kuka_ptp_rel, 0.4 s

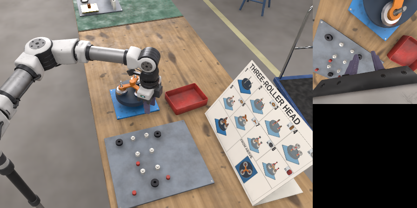R joints -80 97 89 92 84 90 12, 697 302 109, 0 1 -100, 41 91 0, 37. Torso joints 632. Base. Camera 706 -386 842, 2 69 -72, 100 -2 1

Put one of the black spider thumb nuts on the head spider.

PTP_REL {A1 2.24, A2 -1.01, A3 2.27, A4 1.02, A5 1.19, A6 -2.37, A7 -18.67}
